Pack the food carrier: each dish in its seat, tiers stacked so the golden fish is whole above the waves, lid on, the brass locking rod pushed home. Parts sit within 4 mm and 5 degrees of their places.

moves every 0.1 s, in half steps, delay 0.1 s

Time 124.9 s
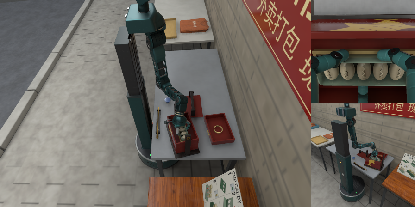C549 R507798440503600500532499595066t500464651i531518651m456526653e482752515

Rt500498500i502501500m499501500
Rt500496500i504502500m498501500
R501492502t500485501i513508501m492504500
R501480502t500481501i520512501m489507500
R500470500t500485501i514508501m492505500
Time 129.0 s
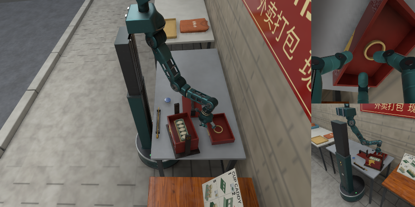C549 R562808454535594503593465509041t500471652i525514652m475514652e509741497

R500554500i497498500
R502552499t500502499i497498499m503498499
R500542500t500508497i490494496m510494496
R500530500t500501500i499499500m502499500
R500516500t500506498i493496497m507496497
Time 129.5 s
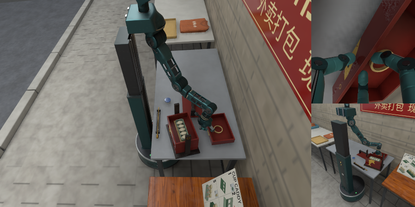C549 R562821454536593504593464509028t500477651i519511651m481511651e511739494

Rt500496502i504502502m495503502
hold
R500500500i505503503
hold
Rt500503500i499499501m501499501
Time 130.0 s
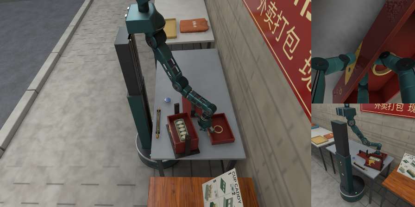C549 R562823454536593504593464509029t500477652i520511652m480511652e512739494

Rt500505500i496498500m503498500
Rt500505500i495497500m504498500
Rt500505500i495497500m505497500
Rt500500499i495497500
Rt500499500i495497500m504498500
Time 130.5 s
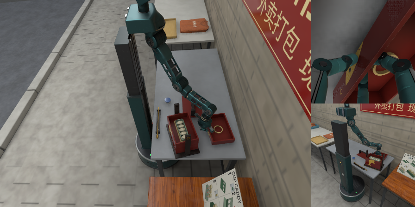C549 R562823454536593504593464509020t500481653i515509653m484509653e512739494

Ri495497500m505497500
Ri495497500
Ri495497500m505497500
Ri495497500m505497500
Ri494497500m505497500
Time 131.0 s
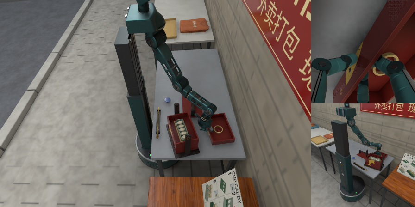C549 R562823454536593504593464509012t500480653i509505653m490506653e512739494

Ri495497499m505497500
Rt500508497i490494494m509495495
Rt500521490i475486480m524486482
Rt500531481i464479464m535480465
Rt500533478i462478458m537479460
Ri462478459
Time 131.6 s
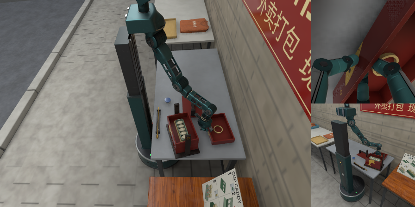C549 R562823454535593504593464509003t500483652i505503653m494503652e512739494

Rm536479462
hold
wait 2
R500474500
R499450496
R496432483
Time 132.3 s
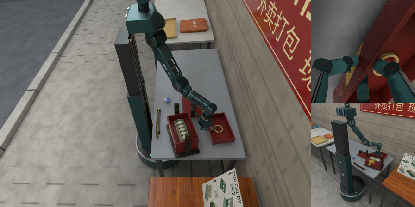C549 R562820454535594504593465509002t500484651i505503652m495503652e512739494

R490420466501498497500
R485420445
R482426428503496498500
R481430419
R478432419502498499500
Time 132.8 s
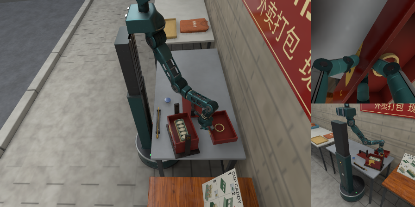C549 R559800441535593506593464511002t500484651i505503652m495503652e510738490

R476434420501498497500
R473434419501496497500
R472434421
R472432421501498497500
R469430424499498496500
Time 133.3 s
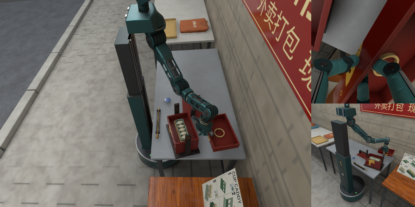C549 R552783419536593507592464513002t500484651i505503652m495503652e511727474

R467428428499498496500
R464424430
R464422435499500496500
R463424440
R463428448499500496500
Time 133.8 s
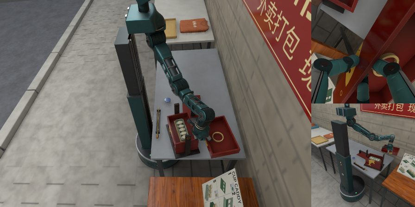C549 R543764400538592508591461514002t500484651i505503652m495503652e509712459

R466434455
R471442464
R476450470498500497500
R481460479
R488476489
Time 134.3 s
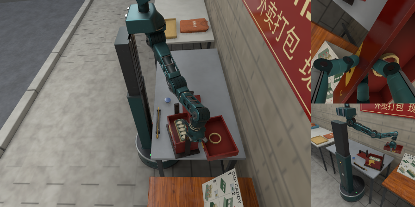C549 R535748390540591507590460514002t500484651i505503652m495503652e505699450

R496490498
hold
hold
hold
hold
